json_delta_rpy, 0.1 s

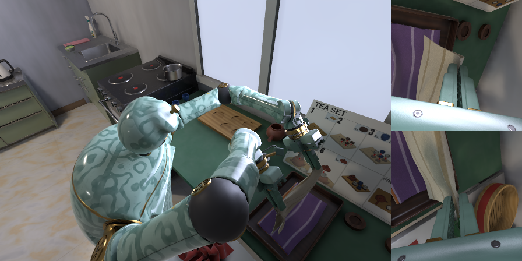R 542 -78 956, 45 -47 -76, 51 -56 65, 9. L 696 66 956, 44 -49 -76, 52 -54 65, 2. Base. Camera 383 -393 1519, -12 76 -64, 99 6 -12

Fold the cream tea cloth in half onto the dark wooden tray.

{"right": {"position": {"x": 4.2, "y": -5.5, "z": -1.2}, "rotation": {"roll": -0.4, "pitch": -0.4, "yaw": 0.0}, "grip": 0.00}, "left": {"position": {"x": 4.7, "y": -5.4, "z": -1.3}, "rotation": {"roll": -0.4, "pitch": -0.6, "yaw": 0.0}, "grip": 0.00}}
